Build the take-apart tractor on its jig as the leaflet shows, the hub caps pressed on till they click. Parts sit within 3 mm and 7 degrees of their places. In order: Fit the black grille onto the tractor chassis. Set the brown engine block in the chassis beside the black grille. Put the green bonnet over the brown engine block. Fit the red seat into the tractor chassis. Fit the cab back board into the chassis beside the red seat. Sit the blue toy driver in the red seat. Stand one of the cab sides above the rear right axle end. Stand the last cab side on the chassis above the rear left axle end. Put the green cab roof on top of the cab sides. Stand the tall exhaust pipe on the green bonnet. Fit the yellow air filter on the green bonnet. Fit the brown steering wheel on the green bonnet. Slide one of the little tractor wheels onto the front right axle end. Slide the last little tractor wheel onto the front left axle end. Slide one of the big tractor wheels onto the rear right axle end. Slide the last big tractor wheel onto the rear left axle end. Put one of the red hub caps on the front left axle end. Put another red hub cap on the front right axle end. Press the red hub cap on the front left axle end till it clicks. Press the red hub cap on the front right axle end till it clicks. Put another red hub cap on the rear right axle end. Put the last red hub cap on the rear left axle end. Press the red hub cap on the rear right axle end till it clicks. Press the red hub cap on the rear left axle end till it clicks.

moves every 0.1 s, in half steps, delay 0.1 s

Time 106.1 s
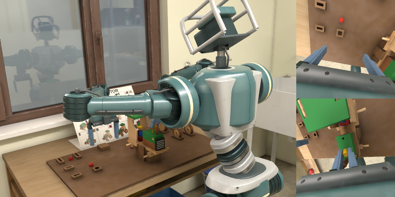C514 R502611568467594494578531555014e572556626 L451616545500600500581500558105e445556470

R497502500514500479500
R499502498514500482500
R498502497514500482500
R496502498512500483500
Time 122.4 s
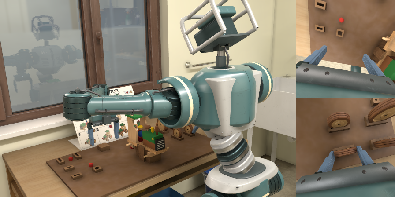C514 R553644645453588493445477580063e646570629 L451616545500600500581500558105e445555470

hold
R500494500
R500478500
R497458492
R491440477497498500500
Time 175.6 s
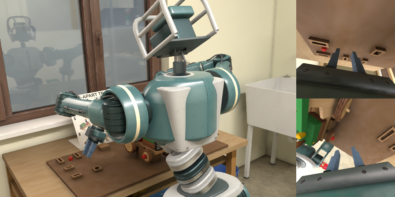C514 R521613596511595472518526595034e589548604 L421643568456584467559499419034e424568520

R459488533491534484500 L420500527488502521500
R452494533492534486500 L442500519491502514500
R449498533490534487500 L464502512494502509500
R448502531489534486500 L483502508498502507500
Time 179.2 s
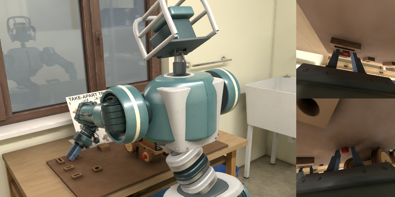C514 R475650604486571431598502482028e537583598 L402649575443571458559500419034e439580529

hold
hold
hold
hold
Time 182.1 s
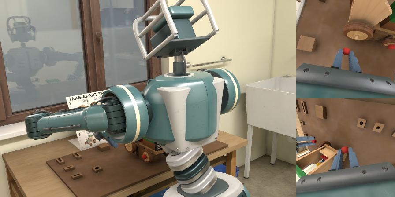C514 R491625622468585459538551577018e572566608 L459635575544584532559500419018e405578489

R530504493514476522500 L536510501514500479500
R526506491514474522500e548500491 L524510499509500486500
R522508489514474522500 L512504499505500494500
R519508486515474524500 L504502499503500498500
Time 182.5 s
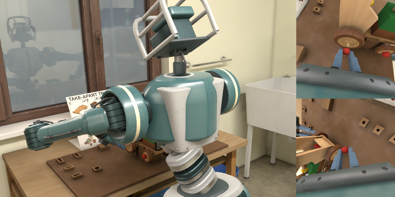C514 R498626621462584462514546588018e583567607 L467637575556572541559500419018e406586485

R518510484515476524500
R516512481515476524500
R512516479514474522500
R509516478514474522500
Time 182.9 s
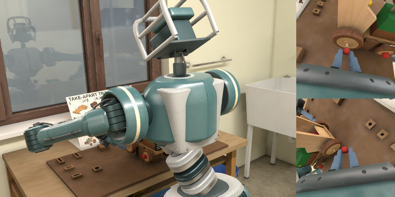C514 R502628618454581464489535593018e592569604 L468637575557570542559500419018e406587484

R507518475514474522500
R506520471513474525500
R504520472513476525500
R503520470514476522500
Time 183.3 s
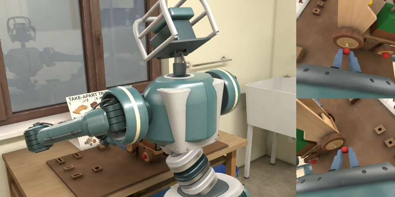C514 R503632613448577463466521592018e598573602 L468637575557571542559500419018e406587484

R501518472514476522500
R501518474513478520500
R503514480509482516500
R502508486507488510500
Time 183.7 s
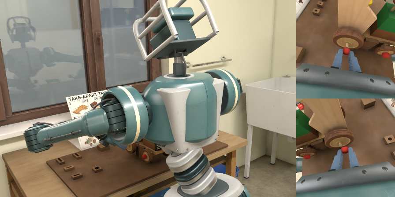C514 R504636607443572461448504585018e602576600 L468637575557571542559500419018e406587484

R501506492505494506500
hold
hold
hold
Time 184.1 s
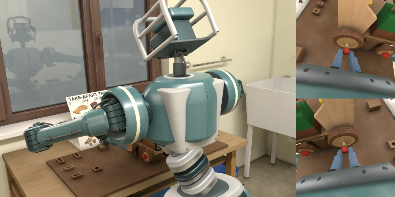C514 R504638605441571461443498582018e603578599 L468637575557571542559500419018e406587484

R497500500e497490502 L501500502
R495500496e491494504 L505500504
R491500494 L508502504
R491500494 L509502506
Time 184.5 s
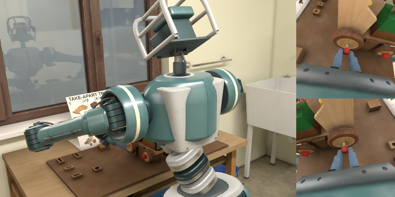C514 R504638604441571461443498582018e602576599 L468637576557570542559500419018e406586485

R491498494 L508500507
R492498493 L506500505
R492500493 L506500505
R494500495 L506500505
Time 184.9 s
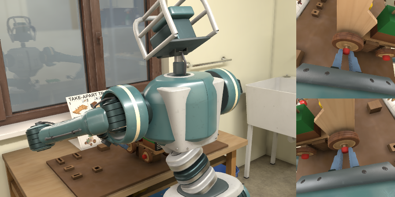C514 R502638603441571461443498582018e601577600 L470638577557571542559500419018e407586487

R496500498 L505500504
hold
hold
hold
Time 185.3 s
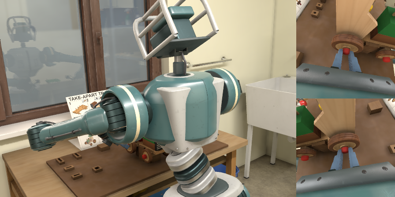C514 R501638602441571461443498582018e601577600 L471638577557571542559500419018e407587487

hold
hold
hold
R499500498500500500512 L501500502500500500511
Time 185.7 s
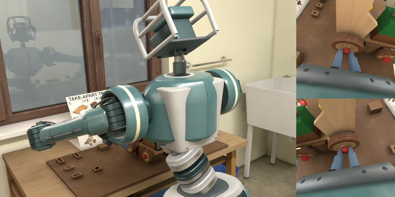C514 R501638603441571461443498582018e601577600 L471638577557571542559500419018e407587487

hold
hold
L500500500
R502502503502500496500 L499500498497500502500
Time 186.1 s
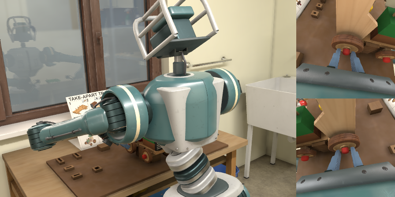C514 R501638602441571461443498582030e600577600 L471638578557571542559500419029e407587488

R506504505506500491500 L494502495493500508500
R512504509509500486500 L488504491489502516500
R518508511516502478500 L483506488484502522500
R517506512520502473500 L484506489482502526500
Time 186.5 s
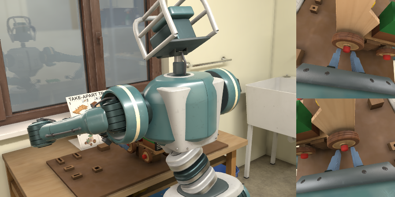C514 R503638604447577465443499582030e600576601 L469638576551577537558500419029e407584489

R510504507520500470500 L490504493480500530500e509462543
R505500504520500470500 L495502496480500530500e515460551
R503498500520500470500 L497498500479500528500
R501498502520500470470 L497498500479500528470
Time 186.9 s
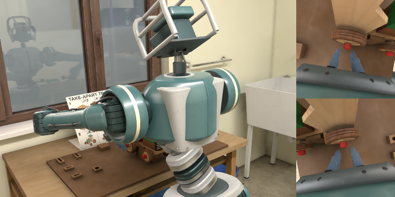C514 R504639605466591478443499582030e596571603 L467639575533591524558500419029e409577498

R500498500521500472500 L499498498480500530500
R501498502520500473500e455480513 L500498500483500528500
R501498502516500478500 L500496500485500524500
R497498500511500484500 L501498502488500517500
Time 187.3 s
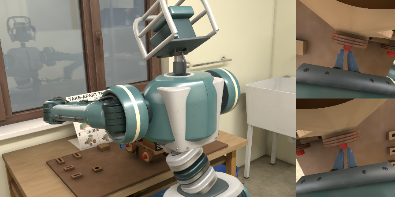C514 R504638605485599492443498582006e586568606 L467638575514599510558500419007e414571509

R494500495506500491500 L505500504493500508500
R490500493 L510500507498500504500
R487500490 L513500508
R483498488 L517500510
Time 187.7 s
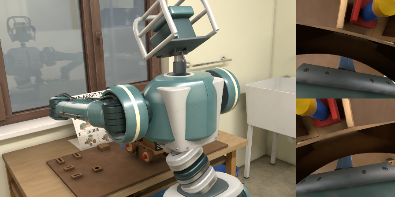C514 R503638604492600496443498582000e581566607 L467638575506600505559500419000e418569514

R481500484 L520500513
R481500484 L521500514
hold
R484500489 L517500510
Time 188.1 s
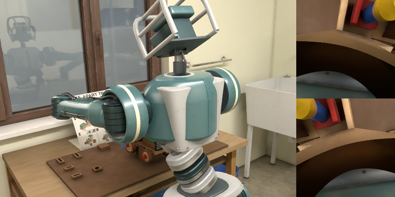C514 R503638604493600497444499583000e580566607 L468638575504600503559500419000e420568516

R491500494 L511500504
R499500498 L503500500
R504500502 L496500495
R508500504 L494500495
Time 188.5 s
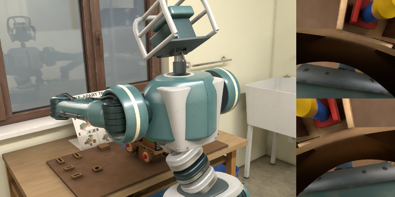C514 R503638604492600496443498582000e581566607 L468638575506600505558500419000e419569515

R505500504 Le494492495
Re500496500
hold
hold
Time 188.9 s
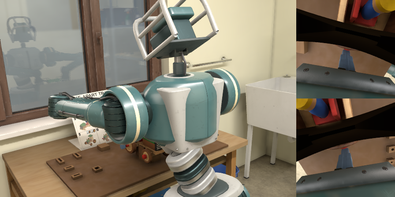C514 R504638605491599495443499582000e582567607 L467638575507600505558500419000e418567514

hold
L500500500
R503498500500500500540 L498498497500498500540
R511488502502504499540 L489488488498494501540
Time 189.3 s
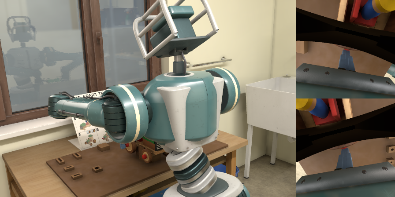C514 R504638605491599495443499582000e582566607 L467638575507600505558500419000e418567514

R522476506500510497540 L479476476497490502540
R538460511502518496540 L465460459497484502540
R551446515504524495540 L451446447495478504540
R559436516502528493540 L445438439494474505540
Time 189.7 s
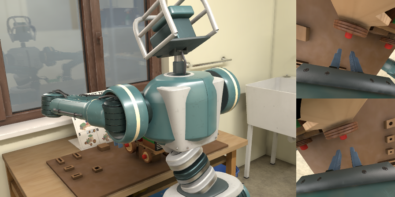C514 R511632606493600497451499587031e587564606 L461632568505600504566500425029e414564509

R562438516502528493535 L446440438494474505536
R554446515502524493500 L451446444495476504500
R543456511501518494500 L457454452495480504500
R530468510500514497500 L469466465497484502500
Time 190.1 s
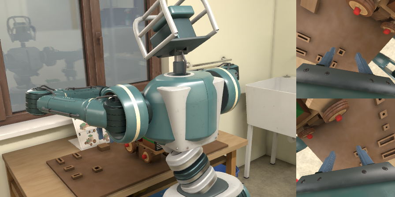C514 R523619610496600500469499595067e598559602 L450619555502600501579499439065e406557495

R519480506500510497500 L482478479497490502500
R510490503 L490490490498496501500
R503498500
hold
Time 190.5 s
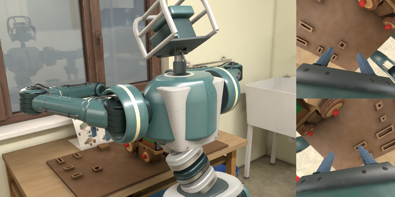C514 R527615611498600501475499597070e602558601 L446615551500600500583500444069e404554489

hold
hold
hold
hold
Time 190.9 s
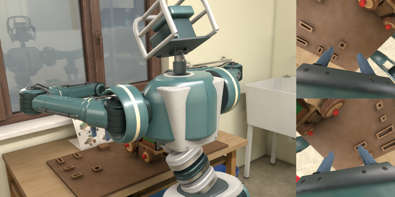C514 R527615611498600501475499597070e602558601 L446615551500600500583500444069e404554489

hold
hold
hold
hold
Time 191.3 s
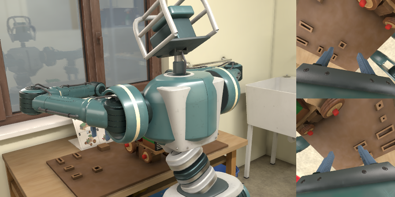C514 R527615611498600501475499597070e602558601 L446615551500600500583500444069e404554489

done
